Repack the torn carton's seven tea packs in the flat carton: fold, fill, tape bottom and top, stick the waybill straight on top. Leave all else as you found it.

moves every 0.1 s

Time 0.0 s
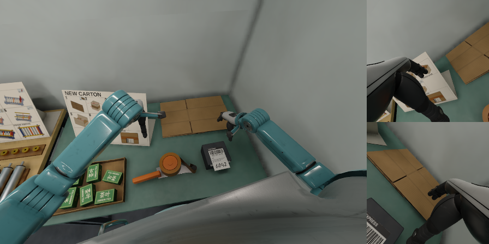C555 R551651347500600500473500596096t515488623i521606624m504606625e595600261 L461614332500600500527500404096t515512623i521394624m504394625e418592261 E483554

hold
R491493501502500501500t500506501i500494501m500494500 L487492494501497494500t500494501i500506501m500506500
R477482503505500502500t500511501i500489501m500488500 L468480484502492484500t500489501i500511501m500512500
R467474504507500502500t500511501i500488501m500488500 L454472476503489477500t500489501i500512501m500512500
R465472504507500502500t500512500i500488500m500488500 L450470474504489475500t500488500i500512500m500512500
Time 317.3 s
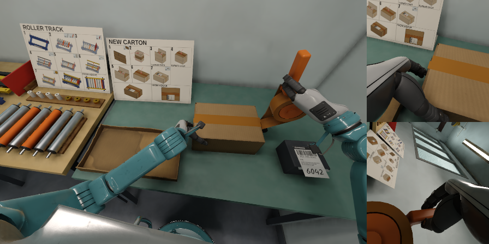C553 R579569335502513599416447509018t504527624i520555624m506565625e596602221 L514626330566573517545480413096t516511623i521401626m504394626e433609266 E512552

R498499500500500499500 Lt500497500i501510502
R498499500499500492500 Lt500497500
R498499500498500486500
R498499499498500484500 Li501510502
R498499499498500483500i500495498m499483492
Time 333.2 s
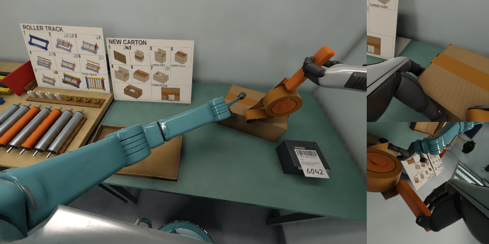C553 R589554337511516598401514508021t517527624i521565626m504562625e620576230 L550626359567573515543479412095t514508624i521398626m504399625e465585295 E512552

hold
Rt497505500i500494499
Rt498513497i499488497m500497499
Rt499522493i499483494m500494497
Rt500528489i499479492m500492497
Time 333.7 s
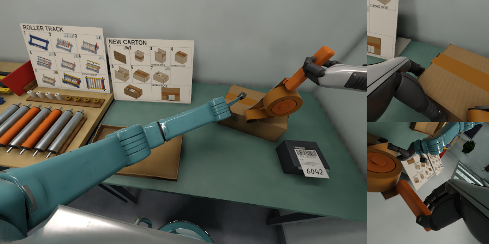C553 R589554337511516598401514508018t517529625i521565626m504560624e620576230 L550625359567573516543479412095t514508624i521398626m504399625e465585295 E512552

Ri499478492
Rt499527490
R500499500 L499500500t502498501m500501500
R500496499 L495499497t502496501i500501500e491501503
R500492498 L489498494500500500500e482501506
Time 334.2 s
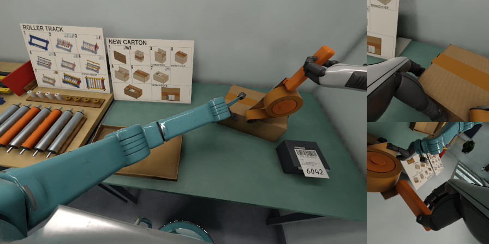C553 R589553337511516598401514508017t517530624i521565626m504559624e620575230 L550625359567573516543479412093t515507624i521399626m504399625e463585296 E512552

R499489498 L485497492t500501500i500499500m500499500e479503505
R499489497 L483495492e478505502
R499491495 L478491493e474505502
R498493492 L472485495e470503503
R496495490m501492496 L467480496e466501504
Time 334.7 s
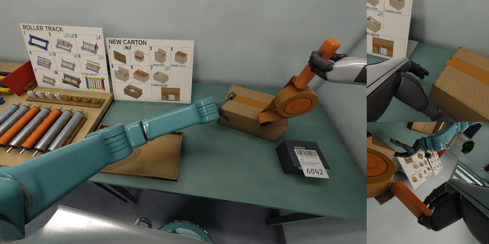C553 R588549335511516598401514508017t514530624i522564626m504561625e622573230 L539621355567573516543479412094t515508624i521400626m504398625e450587298 E512552

R496497488 L464476497e465502502
R496498488 L462475499e465501500
R496498488 L461475500t501497500m500503500e465497501
R497498488 L460475501t501492500i500505499m500508500e464493502
R497499489 L459475502t500488500i500508499m500512500e464491501
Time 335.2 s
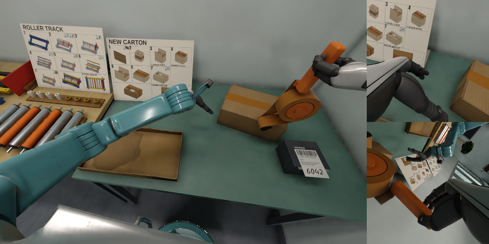C553 R587548329511516598401514508017t514530624i522563626m505561624e623573224 L521609355567573516543479412092t515506624i521399626m504400625e431586299 E512552

R496500489 L458474504t500489500i500509499m500512500e464489500
R497500489 L458475505t500489500i500509500m500512500e464487499
R497500489t504526490 L458475506t500488500i500512500m500512500e464485498
R497501489 L457475506t500488500i500512500m500512500
R497501490 L457475506t500489500i500511500m500512500
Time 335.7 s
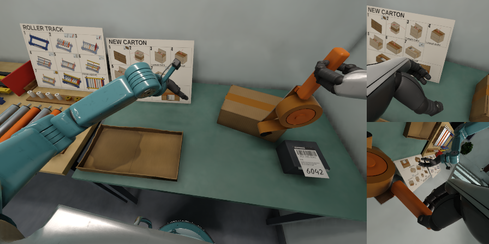C553 R585548323511516598401514508017t515530624i522563626m505561624e624573219 L496594358567573516543479412053t515487625i521418625m504420625e412579299 E512552

R497501490 L460477505t500491500i500512500m500507500
R498500494 L475485503t500492500i500505500m500505500
L491495501t500498500i500505500m500504500
Lt500497500i500503500
Lt500495499i500506499m500502499
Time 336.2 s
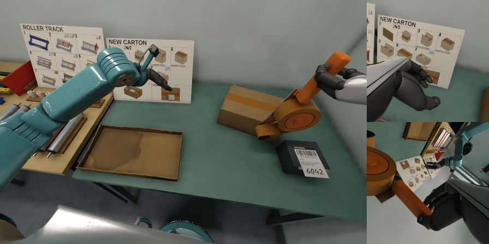C553 R584549320511516598401514508017t515530624i522564626m505560624e624573217 L485588360567573516543479412034t515478625i521428625m504430625e403575297 E512552

R500499499 L500500500t500498500i500502500m500501500
R499501497499495499500
R498502495497489498500
R498502494497486497500
R497502494497485497500
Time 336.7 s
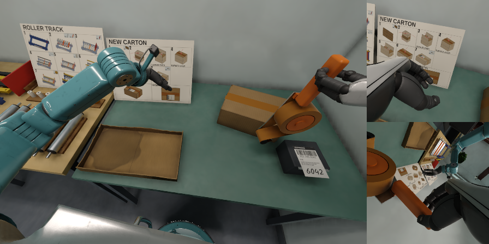C553 R583550319501519598401516498017t515530624i522564626m505560624e624572217 L485588360567573516543479412030t515476625i521431625m504431625e404575297 E512552

R497502495497485497500
R497503495497486497500
R497504495496486497500
R496506495496486497500
R496507495497486497500
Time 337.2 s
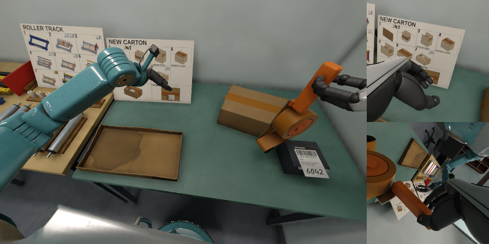C553 R580553316474526593407520468017t516530624i522564626m505560624e624571223 L485588360567573516543479412030t515476625i521431625m504431625e404575297 E512552

R495509496497486497500
R495512496496485497500i498478491m499493497
R495514497496486498500
R494515497496486498500
R494515497497486498500
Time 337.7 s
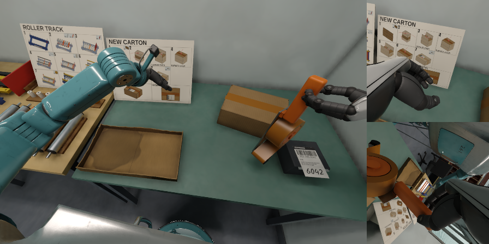C553 R576560313451533581420521443016t516530624i519564626m504560624e622572230 L485588360567573516543479412030t515476625i521431625m504431625e404575297 E512552

R493516499497486497500
R492517501496486497500
R491518503496486497500
R490519505497486497500
R489518505498487497500t501526490m501495498
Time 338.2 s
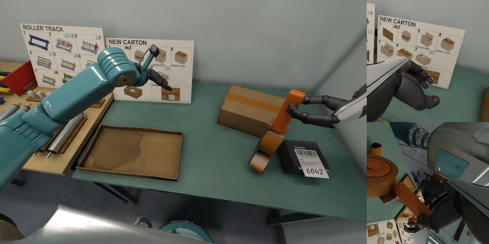C553 R571570314434540563439520423016t516530624i519564626m504560624e618574241 L485588360567573516543479412030t515476625i521431625m504431625e404575297 E512552

R490516505498489497500
R492513503498491497500
R493509502498493497500
R496505501499496498500t500526490
hold
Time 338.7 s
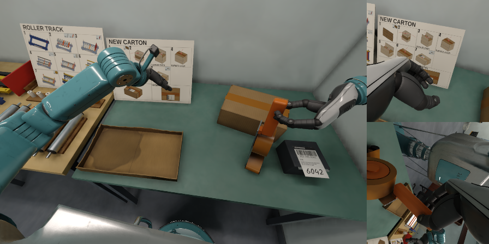C553 R567577315427545551453519414016t516530624i519563626m504560624e614574249 L485588360567573516543479412030t515476625i521431625m504431625e404575297 E512552

hold
hold
R484498501499497495500
R468498503498494491500
R461498504497492489500t499526490e488489526
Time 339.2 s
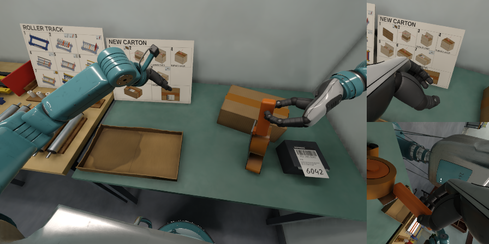C553 R558577316428552545460521411016t516530624i519563626m504560624e611573253 L485588360567573516543479412030t515476625i521431625m504431625e404575297 E512552

R462499504496492488500e489483527
R464502506496492488500e486481528
R465505507496492489500e482481529
R465508507496492489500e478484528
R465510506496492488500e475485527
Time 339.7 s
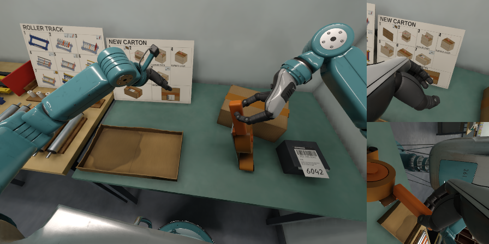C553 R539580319435570529478520404017t515530624i519563626m504560624e602564269 L485588360567573516543479412030t515476625i521431625m504431625e404575297 E512552

R465513504497492488500e474484525
R466514502497492488500e472487523
R470517498497492487500e473487520
R474520495497492487500e475488517
R478522492498491487500e477487514
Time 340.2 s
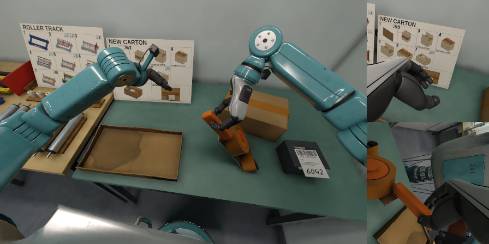C553 R525589318448584516496516401017t515530624i519563625m504560624e588557281 L485588360567573516543479412030t515476625i521431625m504431625e404575297 E512552

R480525489499490486500e478486512
R482526487499491486500e478488510
R484525487499492487500e478496507
R491516492500495492500e485500504
R497505497
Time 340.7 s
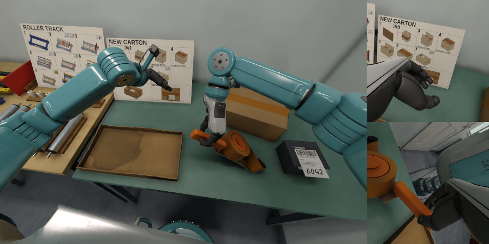C553 R516602312467594506514512402017t514529624i519563625m504560624e576553286 L485588360567573516543479412030t515476625i521431625m504431625e404575297 E512552

Rt500527490m500495499
hold
R499502499501499500500
R496513493501496495500
R493525486501494490500
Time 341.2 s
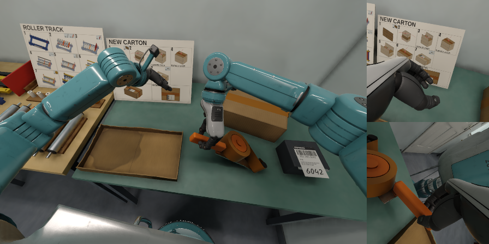C553 R515606310471596506518511402017t514529625i519562625m504559624e575554286 L485588360567573516543479412030t515476625i521431625m504431625e404575297 E512552

R492532485501494487500
R493533488501495486500
R496531493501497487500
R499528496501499489500
R500524498501500491500
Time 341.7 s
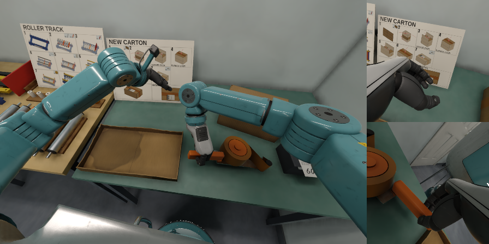C553 R514622306494600504525506403017t513529625i519562625m504560624e563560287 L485588360567573516543479412030t515476625i521431625m504431625e404575297 E512552

R501520498501500493500e486505500
R502518499501500494500e488505500
R502518499501500494500e489505499
R502518498501500494500
R503516499501500494500
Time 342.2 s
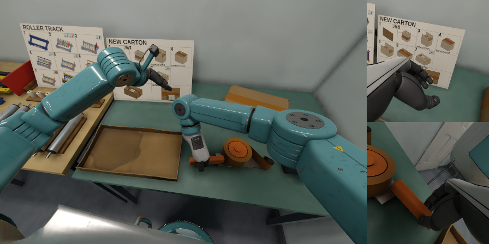C553 R515631305505600504526503403017t513529624i519562625m504560625e555563286 L485588360567573516543479412030t515476625i521431625m504431625e404575297 E512552

R502510499
hold
R500501500501499500500
hold
R500501500500500500500t502521493i501485495m500496498
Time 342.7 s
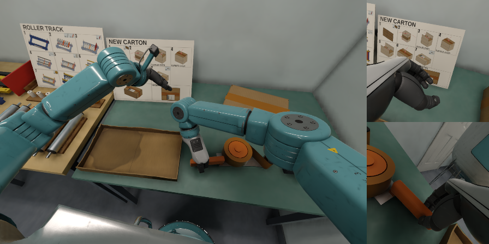C553 R516634305509599505526503403017t512529624i519562625m504560625e554564285 L485588360567573516543479412030t515476625i521431625m504431625e404575297 E512552

Rt501507499i501495499m500499500
Rt500499500i500501500m500501500
Rt500499500i499501500m500501500
Rt500499500i499502500m500502500
Rt500498500i499502500m500503500
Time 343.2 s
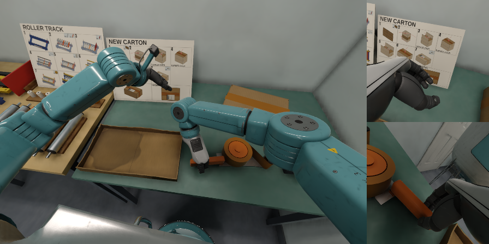C553 R516634305509599505526502403021t512527625i519564625m504562625e554564285 L485588360567573516543479412030t515476625i521431625m504431625e404575297 E512552

Rt500495500i500505500m500507500
Rt502491499i501510500m500510500
Rt502494499i502507500m500509500
Rt502497500
hold
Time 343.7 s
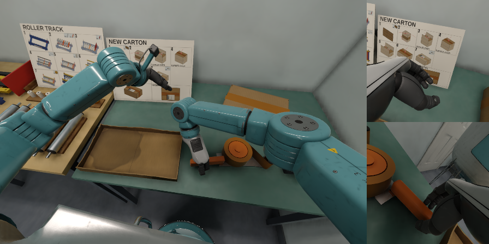C553 R516634305509599505526502403039t514520624i521573625m504573625e554564285 L485588360567573516543479412030t515476625i521431625m504431625e404575297 E512552

hold
Rt501501500
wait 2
R500489500
R500477500
R500471499500502500500
R499471497499506500500
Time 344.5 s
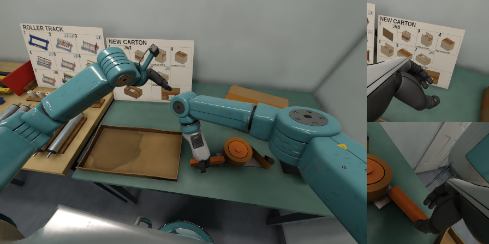C553 R516626304509599505525503403038t515520624i521573625m504573625e557561287 L485588360567573516543479412030t515476625i521431625m504431625e404575297 E512552

R499471494499510500500
R499471492500512500500
R499470491500514500500e517484503
R499472491500514500500e516478504
R499483494499509500500e510484503
